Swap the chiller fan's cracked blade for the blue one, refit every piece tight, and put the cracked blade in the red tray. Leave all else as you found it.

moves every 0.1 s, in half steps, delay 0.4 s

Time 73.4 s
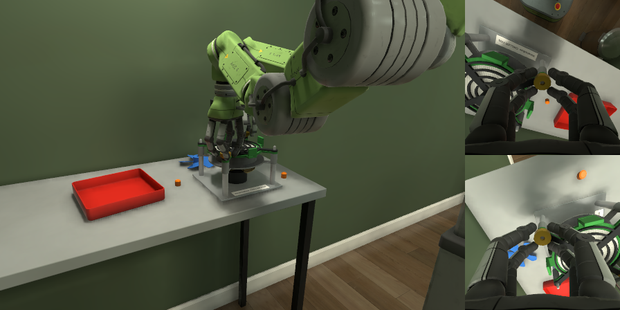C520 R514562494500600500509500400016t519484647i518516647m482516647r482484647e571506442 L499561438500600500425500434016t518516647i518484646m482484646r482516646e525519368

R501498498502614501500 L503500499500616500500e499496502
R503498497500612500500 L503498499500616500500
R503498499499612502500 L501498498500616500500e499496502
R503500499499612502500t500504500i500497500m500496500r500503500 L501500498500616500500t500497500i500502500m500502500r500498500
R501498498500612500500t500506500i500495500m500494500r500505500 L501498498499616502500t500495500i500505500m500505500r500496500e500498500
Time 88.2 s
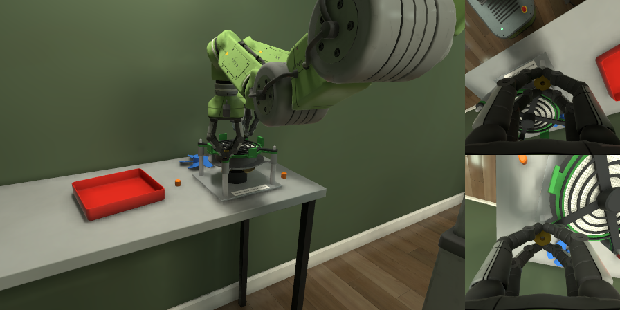C520 R514561494500600500445500416000t519494645i518508646m482506646r482493646e571507442 L499561438500600500402500479000t519506646i518493646m482494646r482507646e526512367

R503496499499390502500 L503496497500388500500t499493497i500512495r500488495
R503496497501390503500 L503496497500388500500e499490502
R503496499502388501500 L503496497500386500500
R503496499500388500500 L503496497500386500500e499500502
R503496499500390500500 L503496497500388500500m500513494r500487494
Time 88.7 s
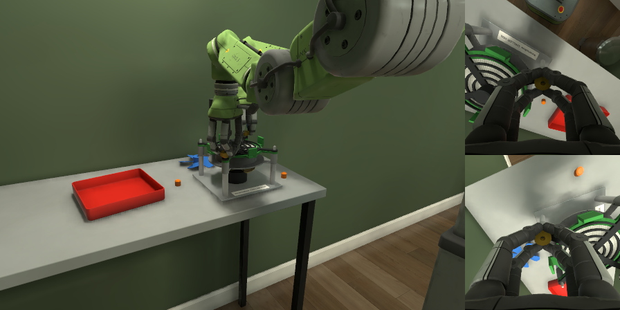C520 R514561494501600500539500408000t519494645i518508646m482506646r482494646e571504442 L499561438500600500466500406000t520504645i518494645m482494646r482507646e526508366

R503496499500388500500 L504498500500388500500e498506504
R503496499502388501500 L505496498500386500500
R503496499500390500500 L505496498500386500500e498502504
R503496499500388500500 L504498500500386500500
R503496499500388500500 L504496500500388500500e498502504
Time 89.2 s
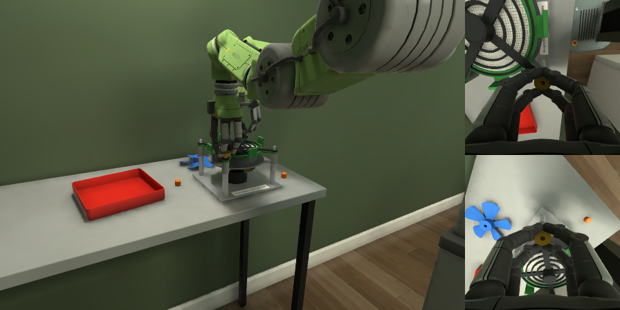C520 R514561494500600500598500482000t519494645i518508646m482506646r482494646e571500442 L498561438500600500560500420000t519504646i518494646m482494646r482506646e526507366

R503496499499388502500 L503496497502388501500e499506502
R503498499500396500500 L503498499502394501500e499508502
R503498499500434500500 L503498499500432500500
R503496499500474500500 L503496499500472500500
R503494499 L503494499
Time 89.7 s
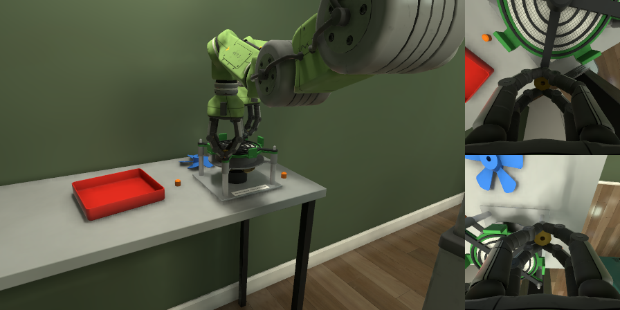C520 R514561494500600500569499572000t519494645i518507646m482506646r482494646e571497442 L499561438500600500600500508000t519504645i518494646m482494646r482506646e526507366

R503494497 L504492500t499495497i500511495m500511495r500489495
Lt499496498i500509496m500509496r500491496
Li500510496m500510496
R503496499 L503498499t499495498i500511495m500511495r500489495
Lt499494497i500512494m500513494r500488494
